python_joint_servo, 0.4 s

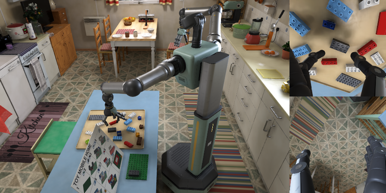R joints -29 138 29 94 -75 40 34, 529 -391 395, 0 0 -100, 0 100 0, 126, tips 0 -75 145, 23 74 147, 0 74 147, -23 74 147. L joints 71 103 -92 104 -68 0 -16, 300 613 95, 1 -2 -100, 27 96 -1, 59, tips 0 40 145, 23 -102 130, 0 -37 147, -23 -102 130. Torso joints 783. Base. Camera -769 1164 1112, 64 -52 -56, -65 -76 -3
right.servo_j([-0.498, 2.416, 0.498, 1.647, -1.306, 0.703, 0.598])
right.gripper.move(0.126)
right.move_thumb(0.000, -0.075, 0.145)
right.move_index(0.023, 0.074, 0.147)
right.move_middle(0.000, 0.074, 0.147)
right.move_ring(-0.023, 0.074, 0.147)
left.servo_j([1.248, 1.803, -1.611, 1.813, -1.187, -0.002, -0.273])
left.gripper.move(0.059)
left.move_thumb(0.000, 0.040, 0.145)
left.move_index(0.023, -0.102, 0.130)
left.move_middle(0.000, -0.037, 0.147)
left.move_ring(-0.023, -0.102, 0.130)
torso.move(0.783)
base.move(0.000, 0.000, 0.000)

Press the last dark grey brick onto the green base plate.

right.servo_j([-0.496, 2.414, 0.498, 1.649, -1.307, 0.703, 0.599])
left.servo_j([1.229, 1.746, -1.625, 1.761, -1.156, -0.012, -0.264])
left.gripper.move(0.060)
left.move_thumb(0.000, 0.040, 0.146)
left.move_index(0.023, -0.103, 0.129)
left.move_middle(0.000, -0.038, 0.147)
left.move_ring(-0.023, -0.103, 0.129)
